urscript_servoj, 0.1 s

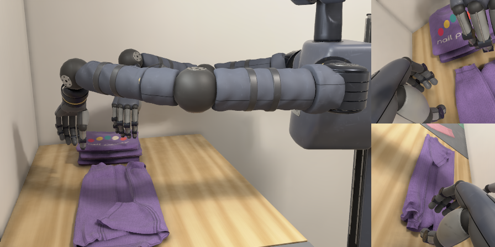R joints 81 19 -66 70 101 -80 -45, 585 -9 918, 0 0 -100, -5 100 0, 38, tips 15 20 124, 21 73 125, 4 73 125, -13 74 122, -27 76 110. L joints 92 19 -87 45 112 -65 -40, 709 99 916, -1 0 -100, -48 88 1, 39, tips 15 -21 124, 21 -74 125, 4 -75 125, -12 -75 122, -28 -77 109. Torso joints 577. Base. Camera 349 1184 1226, 7 -97 -23, -100 -7 -2
servoj([1.4090, 0.3377, -1.1591, 1.2186, 1.7554, -1.3891, -0.7905]) # right
rq_move(155) # right
set_thumb([0.015, 0.020, 0.124]) # right
set_index([0.021, 0.073, 0.125]) # right
set_middle([0.004, 0.073, 0.125]) # right
set_ring([-0.013, 0.074, 0.122]) # right
set_little([-0.027, 0.076, 0.110]) # right
servoj([1.6077, 0.3365, -1.5173, 0.7906, 1.9488, -1.1334, -0.6948]) # left
rq_move(152) # left
set_thumb([0.015, -0.021, 0.124]) # left
set_index([0.021, -0.074, 0.125]) # left
set_middle([0.004, -0.075, 0.125]) # left
set_ring([-0.012, -0.075, 0.122]) # left
set_little([-0.028, -0.077, 0.109]) # left
set_torso([0.577])
set_base([0.000, 0.000, 0.0000])

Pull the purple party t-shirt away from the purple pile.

servoj([1.3951, 0.3723, -1.1597, 1.2888, 1.7180, -1.3307, -0.6800]) # right
rq_move(153) # right
servoj([1.6178, 0.3240, -1.5474, 0.8184, 1.9049, -1.0852, -0.5626]) # left
rq_move(151) # left
set_thumb([0.015, -0.020, 0.124]) # left
set_middle([0.004, -0.074, 0.125]) # left
set_little([-0.028, -0.076, 0.109]) # left
